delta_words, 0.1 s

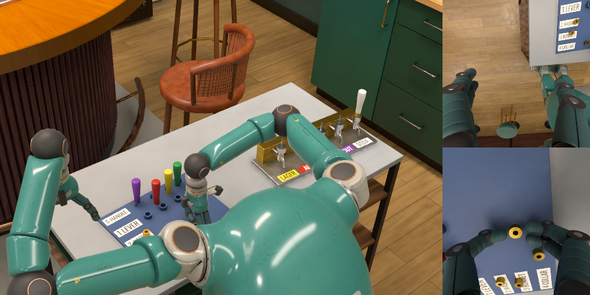R -29 1321 1290, -1 100 1, 51 1 -86, 26, tips 0 -22 129, 12 21 131, -12 21 131. L -322 1028 992, 1 100 0, 87 -1 50, 126, tips 0 75 145, 12 -74 147, -12 -74 147. Base. Camera 1335, 2 62 78, 100 -4 0

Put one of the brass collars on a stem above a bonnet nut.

R down 4 tipaway 0 close 10t500505500i500495500m500496500
